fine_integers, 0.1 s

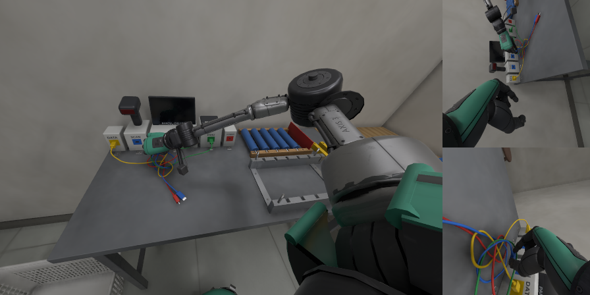R 632 -138 852, 61 -19 -77, 35 94 5, 5, tips 15 33 124, 16 60 125, 7 45 63, -10 43 56, -22 42 51. L 535 232 970, 62 17 -77, -26 97 0, 19, tips 15 -23 124, 15 -71 126, 6 -44 74, -10 -40 66, -21 -39 59. Base. Head -36 31. Camera 148 -53 1263, 59 -50 -63, -58 -81 10
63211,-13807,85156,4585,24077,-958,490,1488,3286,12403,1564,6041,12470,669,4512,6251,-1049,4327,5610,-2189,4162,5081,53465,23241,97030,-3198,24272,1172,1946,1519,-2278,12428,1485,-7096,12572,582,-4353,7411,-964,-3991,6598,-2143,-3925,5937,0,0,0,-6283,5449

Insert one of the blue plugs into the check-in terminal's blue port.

63755,-13926,85110,4623,24097,-904,0,1578,3867,12284,1662,5530,12358,658,4441,6300,-1049,4227,5710,-2137,4080,5143,53516,23256,97036,-3197,24271,1171,1939,1517,-2251,12419,1453,-7080,12560,568,-4378,7449,-966,-3985,6626,-2128,-3927,5909,9,2,0,-6277,5450
